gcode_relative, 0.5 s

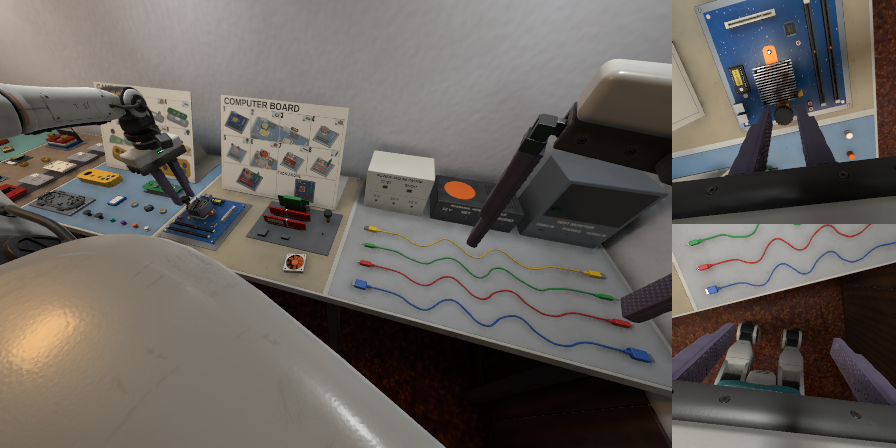R 370 -46 297, 0 0 -100, 0 -100 0, 128. L 265 726 66, 0 0 -100, -96 -29 0, 32. Head 38 46. Camera 133 49 495, 54 42 -73, 61 -79 0

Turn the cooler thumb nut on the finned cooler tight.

T2 G91 G1 X-0.8 Y-0.1 Z-0.1 A0.1 B0.1 C57.8 S32.3
